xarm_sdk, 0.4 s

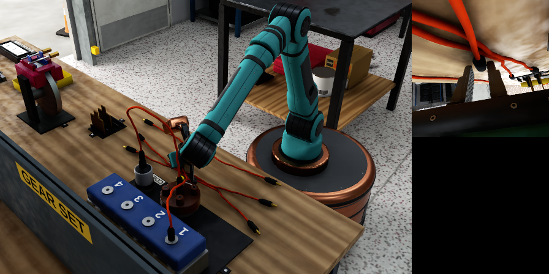R 716 240 20, 1 -72 -69, 100 2 0, 22. Camera 1065 1336 929, -30 -76 -58, -93 38 -1
arm.set_servo_cartesian([716.1, 239.8, 20.2, -179.8, 46.0, 91.4])
arm.set_gripper_position(171)

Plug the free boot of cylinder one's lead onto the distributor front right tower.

arm.set_servo_cartesian([712.9, 239.1, 19.5, -180.4, 46.3, 92.5])
